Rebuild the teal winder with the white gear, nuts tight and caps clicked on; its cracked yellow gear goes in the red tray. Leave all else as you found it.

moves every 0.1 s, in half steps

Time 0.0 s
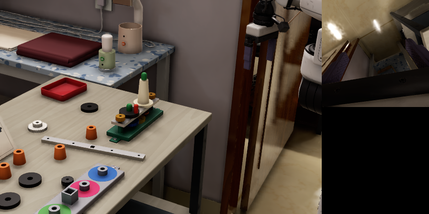C525 R582646642500600499430499429110e662607605

hold
R500496500
R500482500e500482500
R500464500e500464500
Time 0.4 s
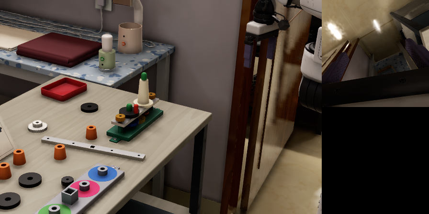C525 R581643642500600499430499429110e662606605

R500450500e500452500
R500446500e498450500
R500450500e500454500
R500456500e500456500
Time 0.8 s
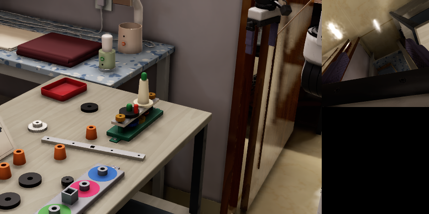C525 R581632642500600499430499429110e662596605

R500458500e500456500
R500462500e500458500
R500474500e502468500
hold
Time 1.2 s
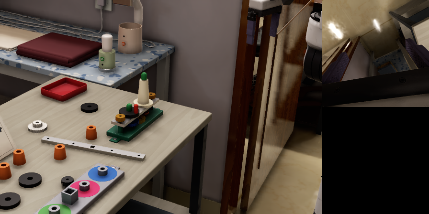C525 R582626642500600499430499429110e662587605

hold
hold
hold
hold
B502501500
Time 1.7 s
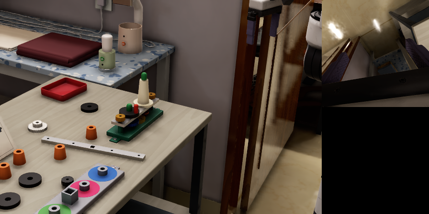C525 R582626642500600499430499429110e662587605

B508507500
B519516500
B530526500
B538532500
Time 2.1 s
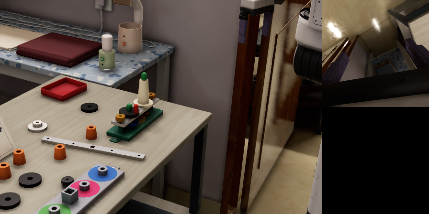C525 R573626642500600499430499429110e653587605

B542536499
B542536499
B538533500
B531526500
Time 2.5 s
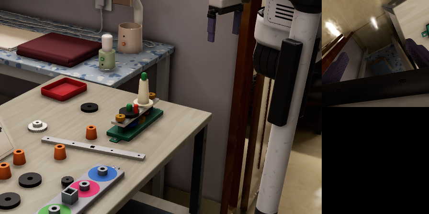C525 R550626644500600499430499429110e630587607

B521518500
B510508500
hold
hold
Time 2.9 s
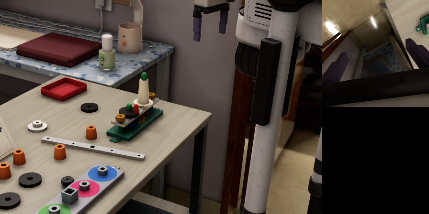C525 R542626645500600499430500429110e623587608

hold
hold
hold
hold
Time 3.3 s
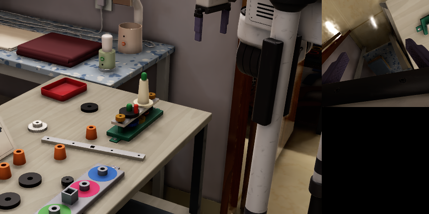C525 R543626645500600499430499429110e623587608

R489486491500506500460
R476476482500514500460
R457476465502524500460
R442484454500532500500
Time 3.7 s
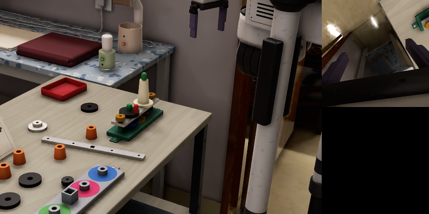C525 R538622641500600500423500436104e621583609

R431492445500536500460
R429498441500538500460
R427500442500540500460
R427500442500540502460e447458518
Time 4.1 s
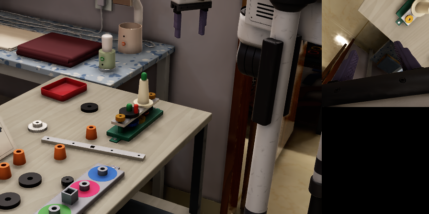C525 R523621629501600500409501459069e611576614

R427502442500540502460e443458517
R429502441498542502474e438480525
R427510442498542502500e430500534
R427522442500540502500e426502532
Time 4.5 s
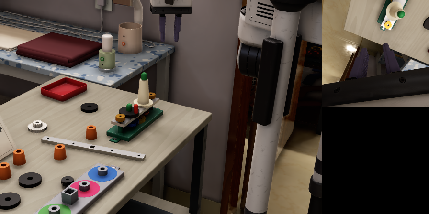C525 R508622617500600500401500488028e598571619

R429546443500538500500e427522538
R436562449500536500500e427530536
R451560460498528502500
R468544472500526502500
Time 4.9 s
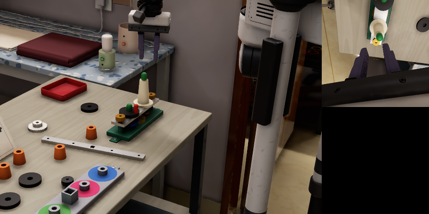C525 R495633607501600500401501513028e583575625

R483522487500556502500e482494501
R494508496500590502500e494502502
R500500500500610502500e502496498
R502500500498614500500e500506502
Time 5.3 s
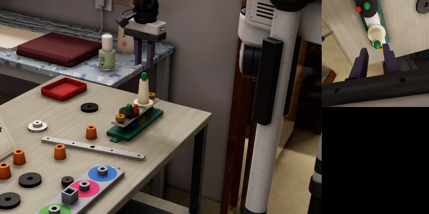C525 R492636605500600500423500563028e581575626

R502500500498616500500e500498498
R500500500500614500500e498500500
R500500500500614500500e500500500
R500500500500614500500e500494498
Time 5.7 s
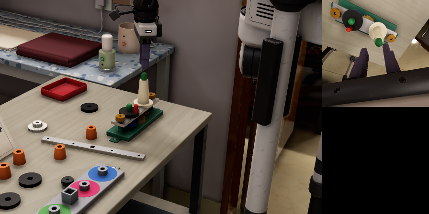C525 R493636605500600500484500599028e581575626

R500500502500616502500e502502500
R500500500500608500500
R500500500500568500500
R500500500500526500500
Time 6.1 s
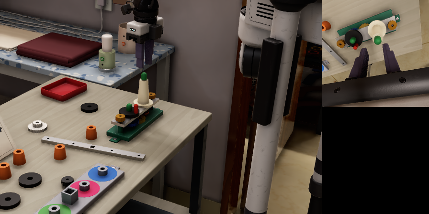C525 R493636605500600500560500580028e581573625

hold
R500500500500500500500
hold
R500498500
R501490508
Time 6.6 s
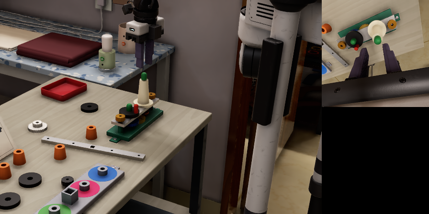C525 R493636605500600500561500579028e581572625

R499486514
R499502510
R500524504
R500544500e499526510
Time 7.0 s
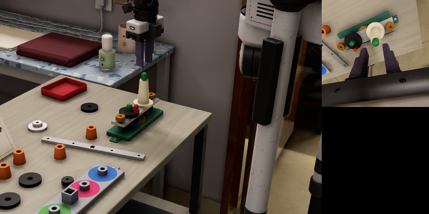C525 R493637607500600500561500579028e581573625

R500552500
R500546500
R500530500
R500514498
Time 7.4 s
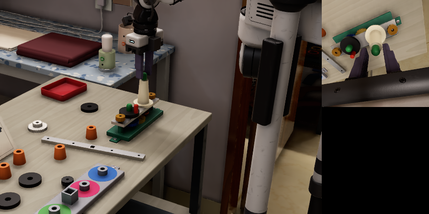C525 R493646607500600500561500579028e581578627

hold
hold
R500500500500500500471
hold
hold
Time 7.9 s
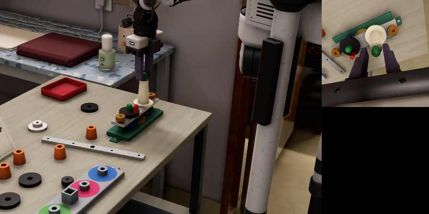C525 R493646607500600500561500579023e580578627

hold
hold
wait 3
R500492500
R500482500
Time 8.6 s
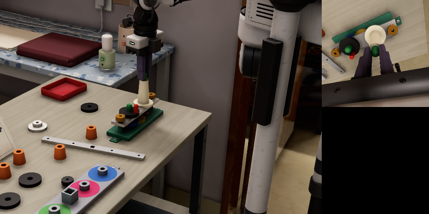C525 R493646607500600500561500579015e581578627

R500470500
R502460500
R502464496
R503466492
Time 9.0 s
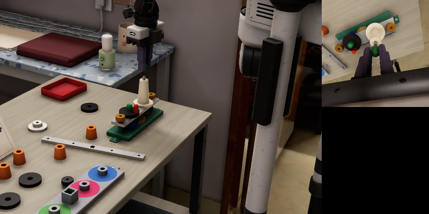C525 R493640607500600500561500579015e582575626

R514476475
R525494456
R535518437
R540538427
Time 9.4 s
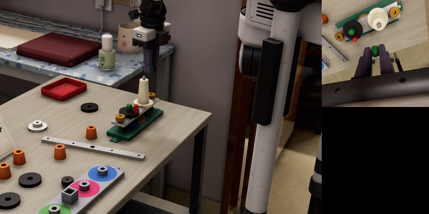C525 R499639596500600500561500579015e584573624

R537562431
R530582443
R517596467498500500500
R509600483
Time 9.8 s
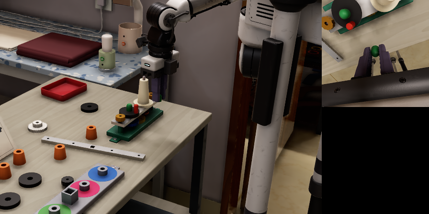C525 R503654587500600500561500579015e583576626

R502598494e480554522
R500592498
R498574500
R500554500
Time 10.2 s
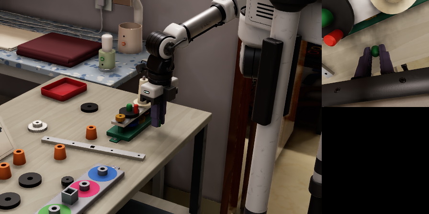C525 R504675586500600500561500579015e578587630

R500536500
R500522500
R500510500
hold
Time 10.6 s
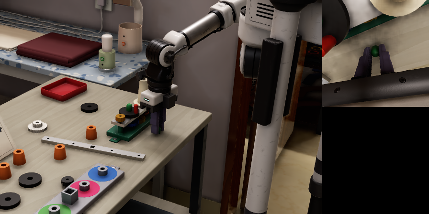C525 R504679586500600500561499579015e577590630

hold
hold
R500500500500500500513
hold
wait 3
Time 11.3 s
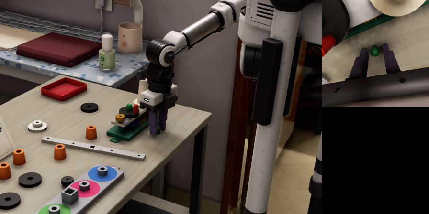C525 R504679586500600500561499579028e577590630

hold
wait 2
R500486500
R500470500
R500446500
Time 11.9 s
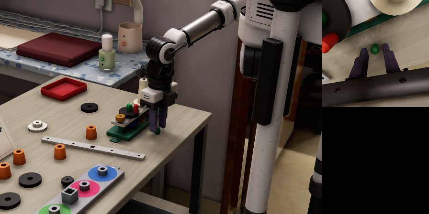C525 R504676586500600500561500579028e578588630

R500424502
R498408506
R495400512500500500512
R486400529
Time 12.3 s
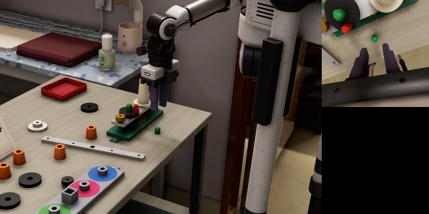C525 R503658587500600500561500579028e582578627

R476406548
R463426569
R456448580
R461476569
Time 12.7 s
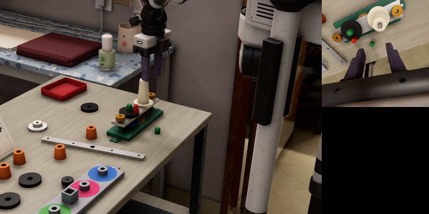C525 R497642600500600500561500579040e584573625

R472498550
R484526529
R493548513e491528511
R498556502e495534512
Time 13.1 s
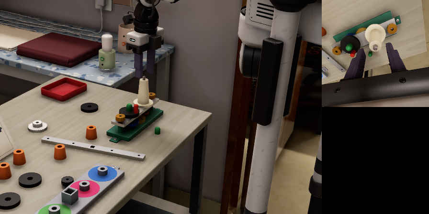C525 R493646607500600500561500579040e581576626

R498550500e495528510
R500536500e492514505
R500526498
R500514500
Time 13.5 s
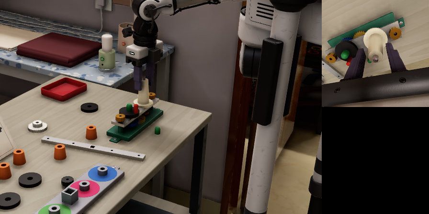C525 R493654607500600500561500579040e580581628

hold
hold
R500500500500500500460
hold
hold
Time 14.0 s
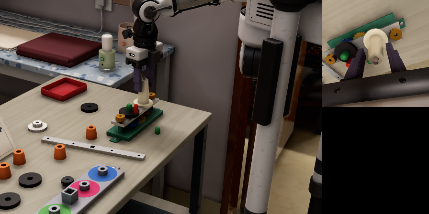C525 R493655607500600500561500579040e580581628

hold
hold
hold
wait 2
R500492500
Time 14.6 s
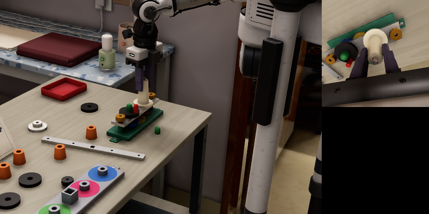C525 R493655607500600500561500579027e580581628

R500482500
R500468500
R500454502
R500440502
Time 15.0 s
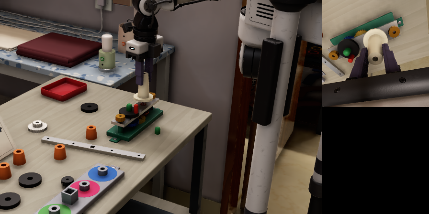C525 R493649607500600500561500579027e581578627

R500430502
R500424500e503480492
R500424500e500502500
R500428502e498504502
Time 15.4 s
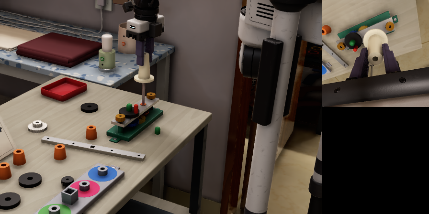C525 R493633607500600500561500579027e582574625

R500436500
R498450498
R492466499
R480484496
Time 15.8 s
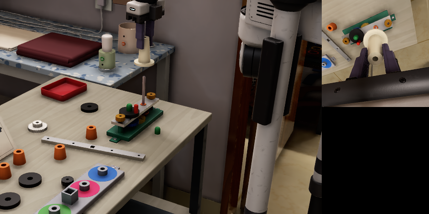C525 R492623607500600500561501579027e581572625

R467500491
R453518484
R440534481
R430552478
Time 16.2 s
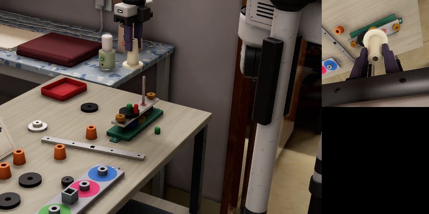C525 R483625604500600500561500579027e571571626

R426564476
R426572476
R424576476
R424578474
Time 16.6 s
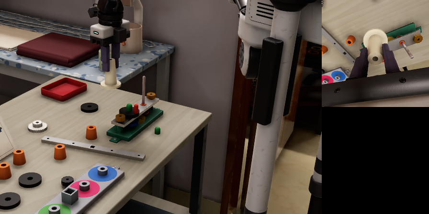C525 R467640599500600500561500579027e553576628

R424578474
R428578478
R434576479e429550492
R446568482
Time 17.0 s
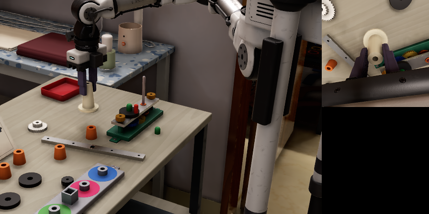C525 R452656594501600500561500579027e536585626

R461558487
R475542494
R488528497
R496518498
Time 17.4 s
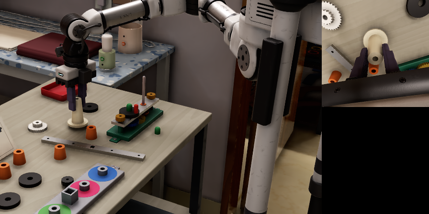C525 R446665593500600500561500579027e530591625

R500514498
R500508500
hold
hold
hold
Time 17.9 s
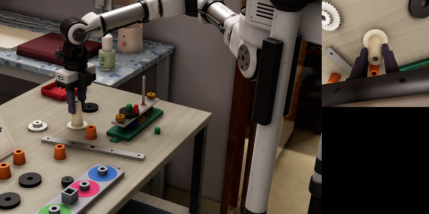C525 R446668593500600500561500579027e529592625

R500500500498500500514
hold
R500502500500500500500
hold
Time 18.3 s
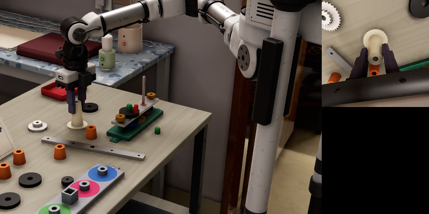C525 R446668593500600500561500579031e529592625

hold
R500500500
hold
hold
R500486500
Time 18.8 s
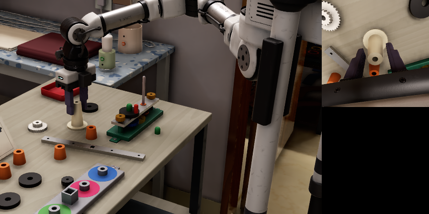C525 R446668593500600500561500579041e529592625

R500468500
R504448500
R514440499500500500488
R534452497
